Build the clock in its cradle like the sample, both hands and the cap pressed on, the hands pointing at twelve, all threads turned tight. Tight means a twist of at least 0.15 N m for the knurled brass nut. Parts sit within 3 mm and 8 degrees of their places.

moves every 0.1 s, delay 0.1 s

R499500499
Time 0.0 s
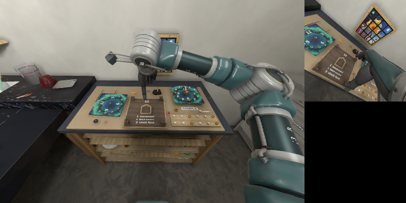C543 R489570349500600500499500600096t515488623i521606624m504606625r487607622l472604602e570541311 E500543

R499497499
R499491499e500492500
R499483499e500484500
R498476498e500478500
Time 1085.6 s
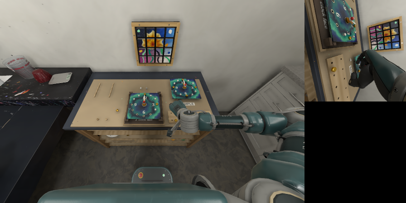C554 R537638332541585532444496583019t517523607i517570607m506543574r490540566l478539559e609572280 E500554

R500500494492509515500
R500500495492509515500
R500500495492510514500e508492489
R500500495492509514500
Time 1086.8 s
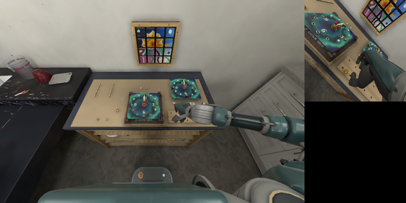C554 R536640326499600500473500596019t517523607i517570607m506543574r490540566l478539559e616568268 E500554

R499499499
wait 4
R499501498
hold
hold
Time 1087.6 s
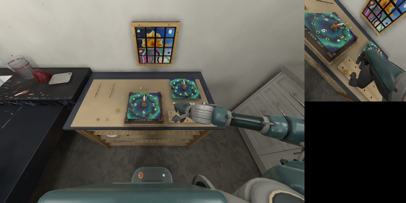C554 R536640326500600500473500596019t517523607i517570607m506543574r490540566l478539559e616568268 E500554

R499499499
hold
Rt500500501i500502503m500500501
Rt500495508i500509511m499501512
Rt502483516i501521517m498513534
Rt499472515i505529512m499544546
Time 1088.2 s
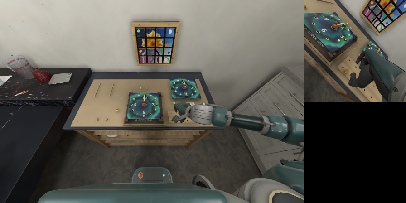C554 R536640326500600500473500596025t518520612i517577616m506543583r490540566l478539559e616568268 E500554

Rt500472507i506520505m501557535
Rt498482500i505509500m502545514
Rt498492498i503505499m501524501
hold
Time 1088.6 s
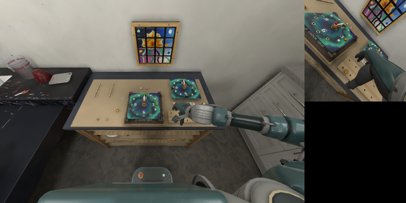C554 R536640326500600500473500596095t517490624i522602625m506598626r490540566l478539559e616568268 E500554

Rt499499500
hold
Rt500503501i500498501m500499500
R499501499500501500500t500512501i500490501m500493500
